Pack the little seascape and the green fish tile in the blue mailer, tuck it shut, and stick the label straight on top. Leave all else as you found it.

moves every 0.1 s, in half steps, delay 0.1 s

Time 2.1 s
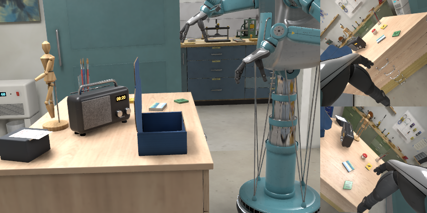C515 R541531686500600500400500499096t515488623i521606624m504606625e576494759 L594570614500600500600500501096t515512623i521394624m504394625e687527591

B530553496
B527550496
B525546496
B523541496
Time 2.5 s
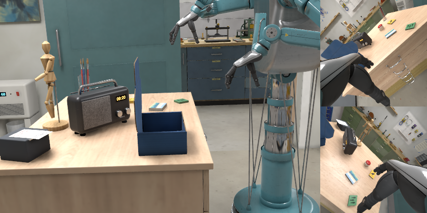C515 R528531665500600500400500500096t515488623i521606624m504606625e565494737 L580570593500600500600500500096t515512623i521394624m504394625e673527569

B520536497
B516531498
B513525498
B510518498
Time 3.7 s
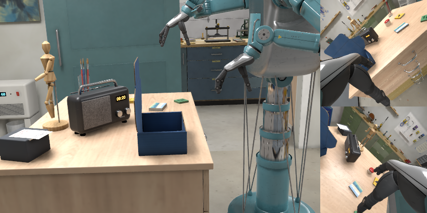C515 R519531649500600500400500501096t515488623i521606624m504606625e556494721 L570570577500600500600500499096t515512623i521394624m504394625e663527551

hold
R500502500 L500502500
R500512500e502530497 L500510500e500514503
R500526500e503562492 L500526500e502534511
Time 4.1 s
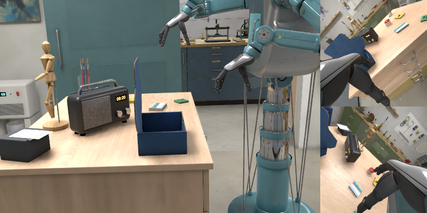C515 R519532649500600500400500501096t515488623i521606624m504606625e556496721 L570571577500600500600500499096t515512623i521394624m504394625e663528552

R500540500e503582490 L498540499e502556521
R498550499e504588488 L498554499501500498500e500560520
R498560499e507594487 L498566499500500497500e498554513
R498552499e503578490 L500558500500500497500e495544504
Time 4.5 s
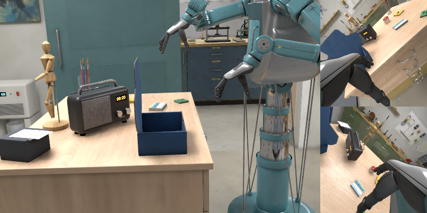C515 R519542649500600500400500501096t515488623i521606624m504606625e557514718 L570582576501600500600499499096t515512623i521394624m504394625e663539555

R500546500e500570493 L500550500500500497500e496542499
R500544500e500570490 L500550500500500497500e494542498
R500546500e501572488 L499552502500500497500e493542500
R500544500e501568488 L499550502501500496500e494540501
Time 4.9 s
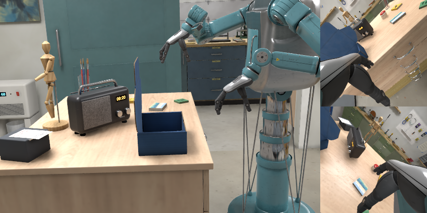C515 R518552649500600500400500501096t515488623i521606624m504606625e557529717 L570593577503600500600497499096t515512623i521394624m504394625e662548555

R500540500e500564490 L500546500e494538501
R502540501e502566487 L500546500500500497500e496538499
R500534500e503568482 L500542500500500497500e494536498
R501522498e502558480 L500528500e495530497
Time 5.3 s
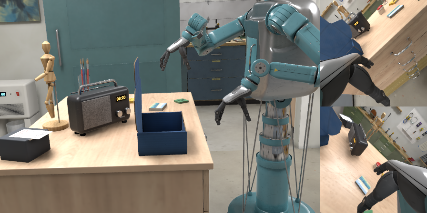C515 R519560649500600500400500501096t515488623i521606624m504606625e558543714 L570602577505600500600495499096t515512623i521394624m504394625e661556555

Re504536483
hold
R502498501 L500500500
hold
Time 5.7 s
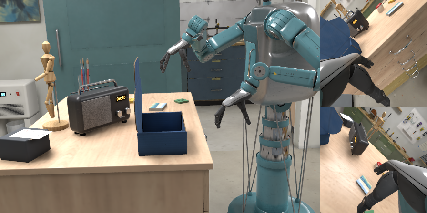C515 R519560649500600500400500501096t515488623i521606624m504606625e558547712 L570603577506600500600494499096t515512623i521394624m504394625e661558555

hold
R501508508500496500500t500501500i500499500m500499500 L476486503501504506500t500499500i500501500m500501500
R503514517500494500500t500506501i500494501m500493500e499504529 L450470504501506513500t500496501i500505501m500505500
R504520525500490500500t500511501i500489501m500488500e495500545 L425456513500508517500i500506501
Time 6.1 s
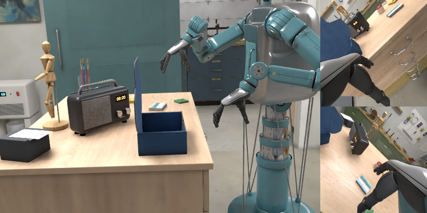C515 R519562651500600500400500499096t515490624i521603625m504604625e558548714 L565601577501600500600499497096t515510623i521397625m504395625e657559553

R505522528500488500500t500508501i500493501m500488500e495498555 L412454523500508517500t500493501i500506501m500505500
R507528535500484500500t500506500i500495500m500495500e498500565 L411460545501508513500m500505500
R508532540500482500500t500503500e500498572 L416470566501508508500t500492502i500504501m500502501
R509534543500482500500t500512501i500492501m500497500e504498574 L423482580499508504500t500499500i500501500m500502500
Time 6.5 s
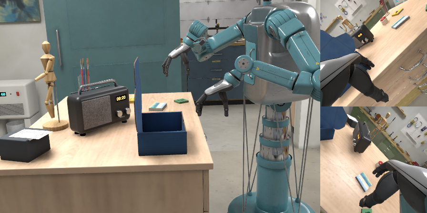C515 R521567658499600500401499488080t515500624i521594625m504594625e558548727 L547593586492600501599508491086t515503625i521403626m504401625e636565549

R509532543500482500500t500501500i500499500m500499500e510502569 L429490589500506500500t500495500i500503500m500502500
R508532540498482499500t500508500i500496500m500497500 L433494594501506498500t500489501i500506501m500504500e387550559
R508532540498482499500t500496499i500502499m500500499 L436494597501506498500t500502500i500499500m500501500
R509532543500482500500m500501500 L435494598500506500500t500506499i500497499
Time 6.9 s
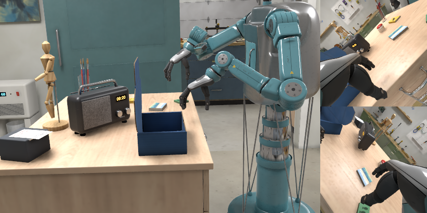C515 R522574666499600500403499476070t515506625i521590626m504592625e561549741 L533591605493600501599507486076t515496626i521407627m504404626e612575560

R509534543500484500500t500495500m500501500 L436494597500506497500m500499500
R508532540500484500500e532518552 L436494597500506497500t500503499
R508532540500482500500e533516550 L436494597501506498500
R509530539500482500500 L436496597501506498500
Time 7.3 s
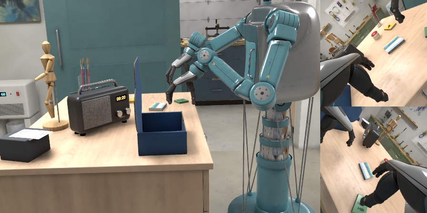C515 R524581675499600500407499464077t515501624i521592625m504593625e567552752 L519590625496600501598504482085t515503624i521403625m504403626e593577577

R507528535500486500500 L436496597500506497500
R505524531500488500500 L436496597500506497500
R506520526500488500500 L437496595501506498500e428462559
R505516521500490500500 L443496587501506498500e429450538
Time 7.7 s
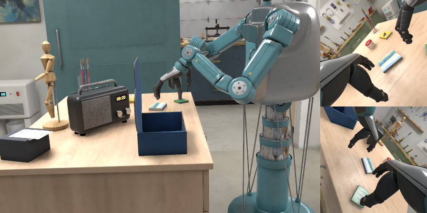C515 R526586682499600500411499455077t515501625i521592625m504593625e573553761 L506589646498600500598502478085t515503624i521403625m504403626e577572593

R503514517500494500500 L449496572e441452534
R501510513500496500500 L462498554
R503508510500496500500 L476500537503502500500
L490500517
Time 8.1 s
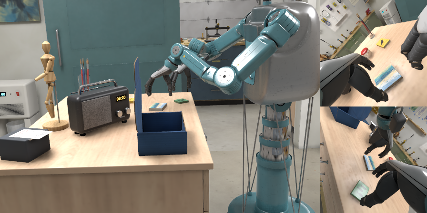C515 R526588685499600500413499451077t515501625i521592625m504593625e575553764 L498588658499600500597501476085t515503624i521403625m504403626e568565600

L497500505
hold
hold
R497522500 L497524500
R496544502 L496546502
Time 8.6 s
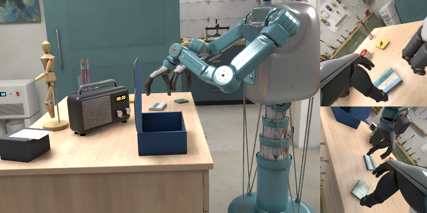C515 R526588685498600499413498451077t515501625i521592625m504593625e576553764 L498588659499600501597501476085t515503624i521403625m504403626e568565601

R496556502 L498556503
R499552502t500502500i500496500m500497500 L499550502t500497500i500504500m500502500
R499546502t500504500i500494500m500495500 L500546500t500495500i500506500m500504500
R500540500t500504500i500494500m500495500 L500540500t500495500i500506500m500504500
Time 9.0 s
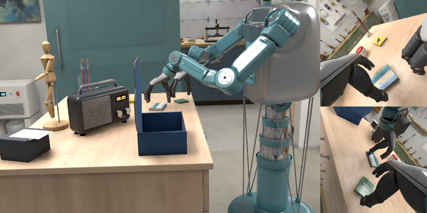C515 R526599685499600500413499451074t515502625i521590625m504591625e579557764 L497599659499600501597501476082t515502624i521405625m504404626e571568601

R500530500t500504500i500495500m500495500 L500530500t500495500i500504500m500505500
R500518500t500504500m500496500 L500518500t500499500m500500499
Rt500504500 Lt500495500i500504500m500501499
Rt500502500i500498500m500499500 Lt500491500i500507500m500503500
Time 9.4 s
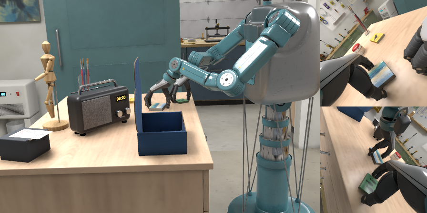C515 R525604685499600500413499451065t515505624i521585625m504585625e580559763 L497604659499600501597501476073t515497624i521410625m504408625e572569602

Rt501507500i500495500m500498500 Lt500488500i500508500m500505500
Rt501512500i500493500m500497500 Lt500499500i500498500m500502500
Rt501513500i500494500m500496500 Lt500502500i500495500m500501500
Ri500494500m500496500 L498506499t500501500i500501500m500505500
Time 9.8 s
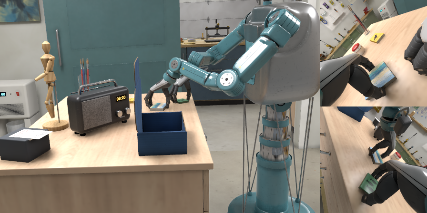C515 R526604685499600500413499451056t515510624i521579625m504583625e580559763 L497604659499600501597501475066t515493624i521414625m504411625e572569602

Rt501511499i500493499m500496499 Li500501500
Lm500505500
Rt501512499i500491499m500496500 Li500499500m500505500
Rt501513499
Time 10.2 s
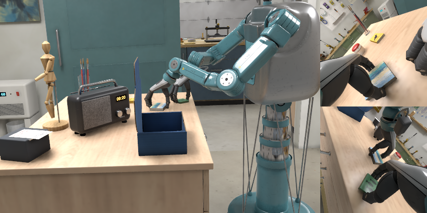C515 R526604685499600500413499451051t515512624i521577625m504579625e580559763 L497604659499600501597501475065t515495624i521414625m504416625e572569602

Lt500499500i500501500m500500501
Lt500494500i500504500m500501500
Lt501489500i500507500m500502500
Lt501486500i500508500m500503500
Li500506500
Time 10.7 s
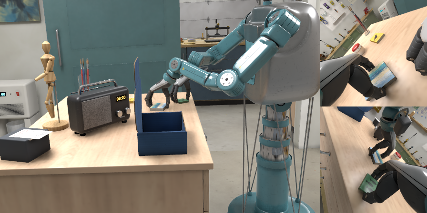C515 R526604685499600500413499451051t515512624i521577625m504579625e580559763 L497604659499600501597501475061t515493624i521417625m504416625e572569602

R499498502 L501498498t501486500i500507500m500505500
R499488502 L501486498m500506499
R500474500 L498466499
R501462498 L500446497t500488499
R498452503 L509436484500502503500
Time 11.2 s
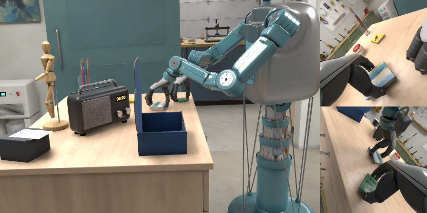C515 R526601685499600500413499451051t515512624i521577625m504579625e579558764 L497600659499600501597501476060t515492625i521417626m504417625e571568601

R496442509499502502500 L521434461501504506500e496490448
R493436524499506504500 L534436438503506507500e506494423
R489434539497510508500 L542440424501506508500e519500415
R486432551496512509500 L548444419501508508500e530502413
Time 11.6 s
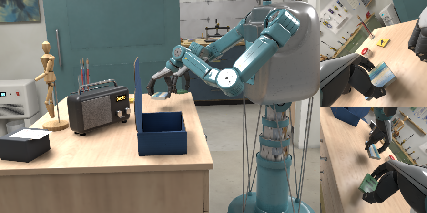C515 R524589688496600499412496453051t515512624i521577625m504579625e578552768 L502586650495600502596506473060t515492624i521417626m504417625e572567588

R482432556495512511500 L548446416503508510500
R482434556495514511500 L549446414504508508500
R483438554495514511500 L548446416503508507500
R485446548496512509500e516466533 L542450424501506508500
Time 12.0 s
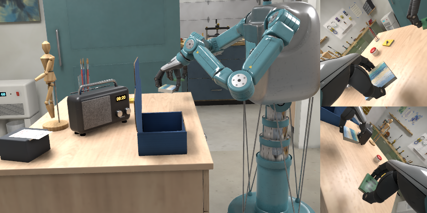C515 R521575700488599496408488462051t515512624i521577625m504579625e582546776 L511575633488599505594513468060t515492624i521417626m504417625e580566570

R488458538497508508500 L533462440501506506500
R493474524499506504500 L521476461500504503500
R497490510 L510490483
hold
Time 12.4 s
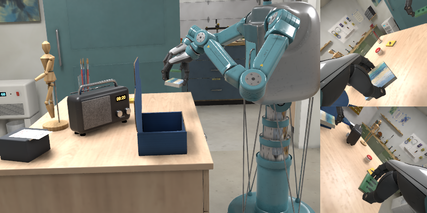C515 R518567707483598495407483468051t515512624i521577625m504579625e584542780 L517568622484598506592517465060t515492624i521417626m504417625e585564561

hold
hold
hold
B500504500
B500512500
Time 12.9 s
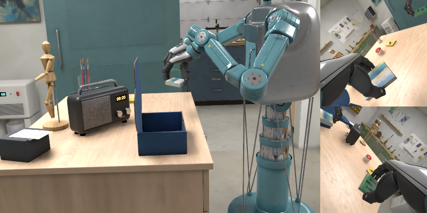C515 R518567707484598495407483468051t515512624i521577625m504579625e584542779 L517568622484599506592517465060t515492624i521417626m504417625e585564561

L500500497 B500522501
B500530501
B500538501
B500545501
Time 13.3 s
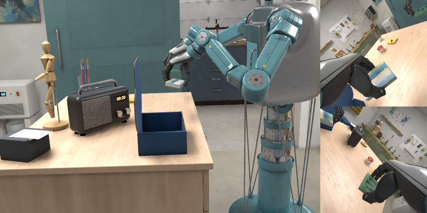C515 R518567696484598495407483468051t515512624i521577625m504579625e583542767 L517568611484599506592517465060t515492624i521417626m504417625e585563549

B500552502
R500498497 B500557502
B499562502
B499565502
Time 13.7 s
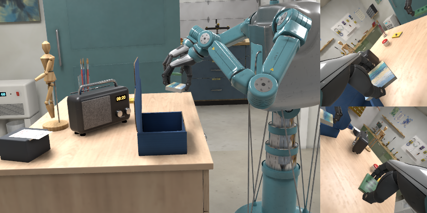C515 R518567672484599495407483467051t515512624i521577625m504579625e582542742 L517568587484599506592517465060t515492624i521417626m504417625e585563524

B500567502
B500569502
B500569502
B500568502
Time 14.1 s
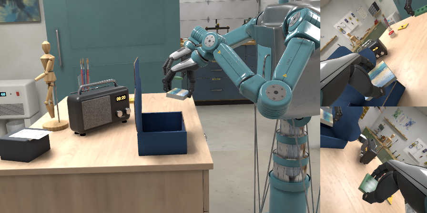C515 R517567641484599495407483466051t515512624i521577625m504579625e582542711 L517568556484599506592517466060t515492624i521417626m504417625e586564493

B500566502
B500564502
B500559502
B500554502
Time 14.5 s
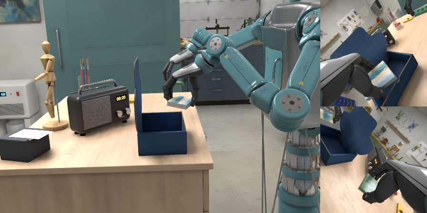C515 R517567611484599495408483466051t515512624i521577625m504579625e581542683 L518568526484599506593517466060t515492624i521417626m504417625e586563465

B500548501
B500541501
B500533501
Rt502513499i499491499m500496499 B500525501
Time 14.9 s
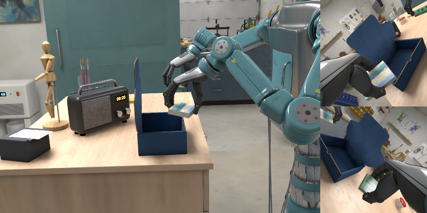C515 R517567591484599495408483465051t515512624i521577625m504579625e581542664 L518568506484599506593517467060t515492624i521417626m504417625e587564446

B500516500
B500507500
hold
hold
